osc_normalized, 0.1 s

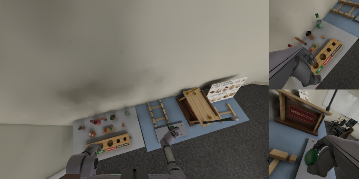R 209 -383 81, 20 1 -98, 5 -100 0, 49, tips 13 16 124, 23 80 125, 5 80 125, -12 41 58, -27 39 53. L 40 263 304, -53 -3 -85, -85 -1 53, 42, tips 15 -19 124, 23 -75 126, 5 -75 125, -11 -40 66, -27 -37 59. Base. Head 0 67. Camera 218 0 1074, 39 0 -92, 0 -100 0

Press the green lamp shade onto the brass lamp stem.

[0.000, 0.000, 0.000, 0.000, 0.000, 0.000, 0.28, 0.000, 0.000, 0.000, 0.000, 0.000, 0.000, 0.000, 0.000, 0.000, -0.001, 0.005, -0.008, 0.000, 0.000, 0.000, 0.000, 0.000, 0.000, 0.000, 0.000, 0.000, 0.13, 0.000, 0.000, 0.000, 0.000, 0.000, 0.000, 0.000, 0.000, 0.000, 0.000, 0.000, 0.000, 0.000, 0.000, 0.000, 0.000, 0.000, 0.000, 0.000, 0.000]
